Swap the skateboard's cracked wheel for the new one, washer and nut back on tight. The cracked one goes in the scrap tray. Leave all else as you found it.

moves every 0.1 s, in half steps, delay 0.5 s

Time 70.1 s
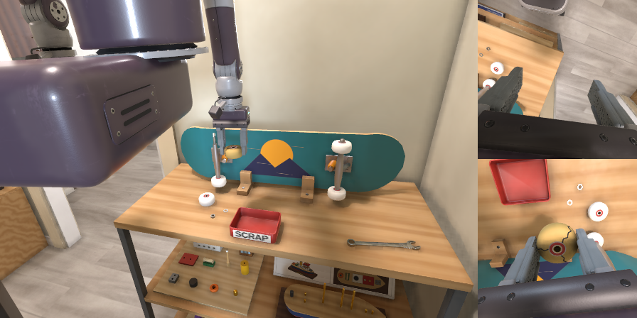C524 R491577418499600500403499522052e488456394 L398538402500600500401500512094e392416379

R520554460500504500500e529552496
R513532478e519534497
R504514487502502499500 Le499504503
hold
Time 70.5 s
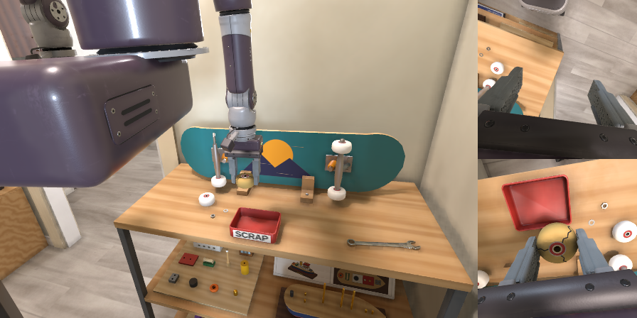C524 R498594404500600499404500527052e496470394 L398538402500600500401500512094e392416378

R497498499
hold
hold
hold
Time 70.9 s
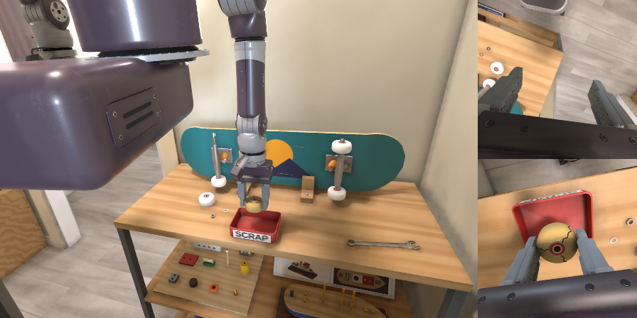C524 R503604397500600500404500529052e501477393 L398539402500600500401500512094e391416378

hold
hold
hold
R499512498
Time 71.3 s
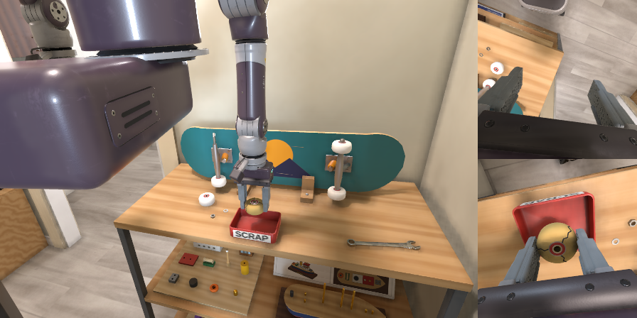C524 R503604397500600500405500530052e501478393 L398538402500600500401500512094e392416379

R498528496
R497546495
R498556496500500500500
R498552496
R498540496
R499524498
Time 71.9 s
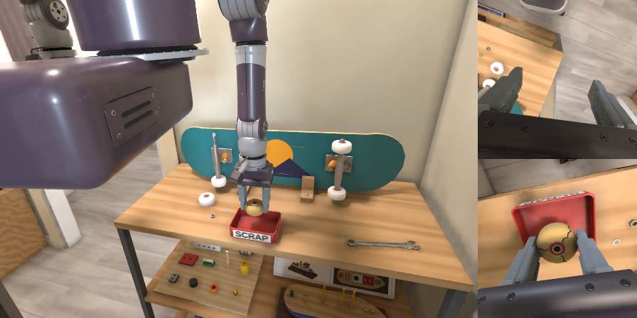C524 R502607397500600500405500530052e501481393 L398538402500600500401500512094e392416379

R499512498
hold
hold
hold
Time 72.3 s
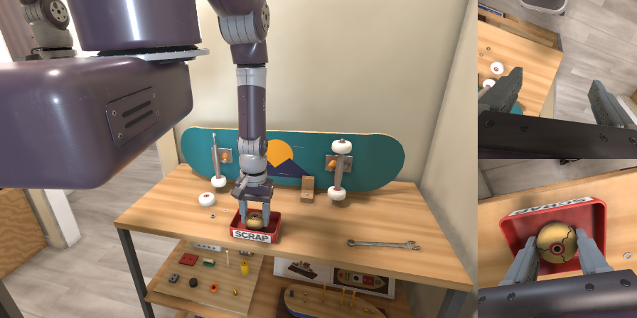C524 R502618397500600499405500530052e501492392 L398538402500600500401500512094e392416379

R499498498500500500514
hold
hold
hold
hold
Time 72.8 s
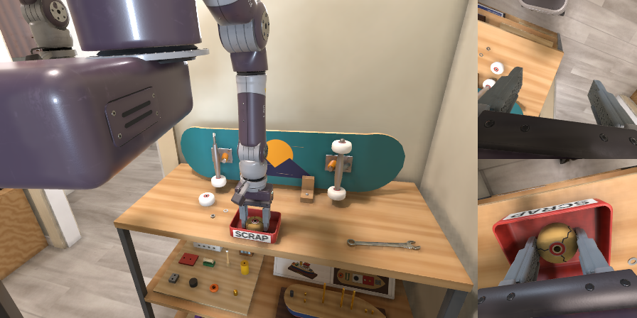C524 R502620397500600500405500530052e500493392 L398538402500600500401500512094e392416379

hold
R499484498
R498468501500500500503
R485450514
R467446528500502500505
R445460551500504500500
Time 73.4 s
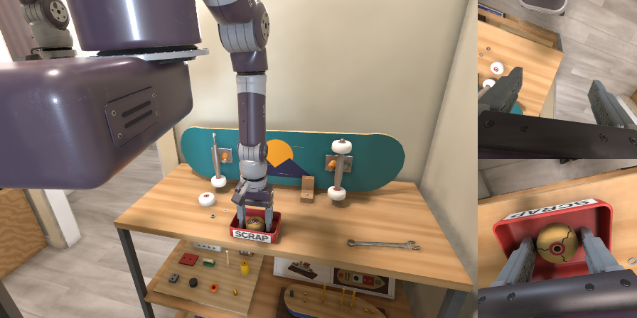C524 R502620397500600500405500530066e501493392 L398538402500600500401500512094e392416379

R428482566500506500500e425490520
R419492575e419504512
R418494578500502500500
R418492578500502500500
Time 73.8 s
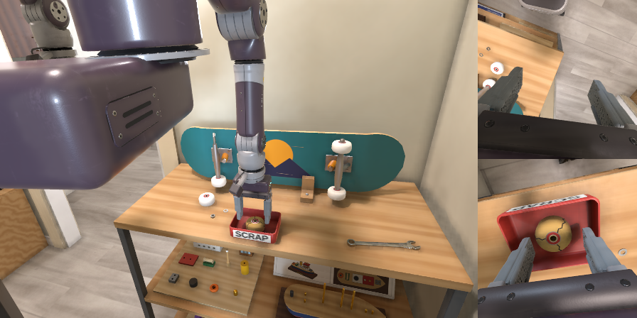C524 R499611400500600500405500530074e497485394 L398538402500600500401500512094e392416379

R418492578
R419492575501502502500
R427494569
R443494552
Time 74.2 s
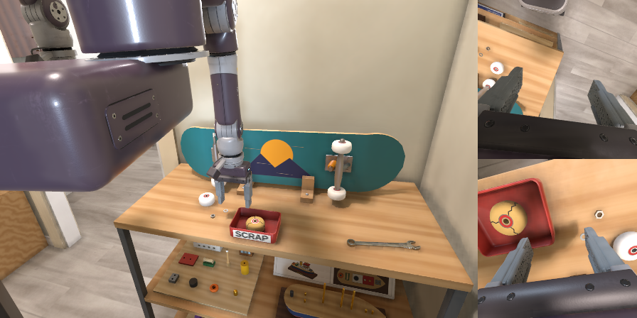C524 R484609415500600500406500533074e482484398 L398539402500600500401500512094e391416378

R463496533
R483498515
hold
hold
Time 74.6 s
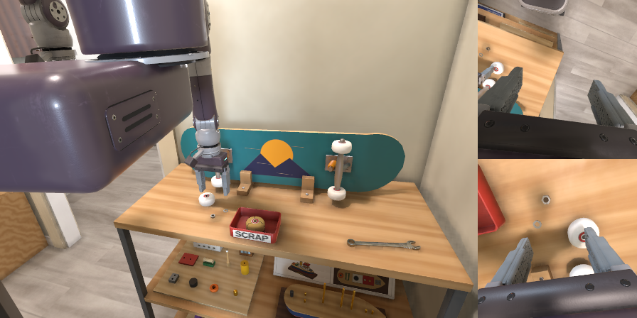C524 R467608430500600499406500534074e469488399 L398538402500600500401500512094e391416378

hold
R499514498500500500497
R499530498500500500496
R500546496
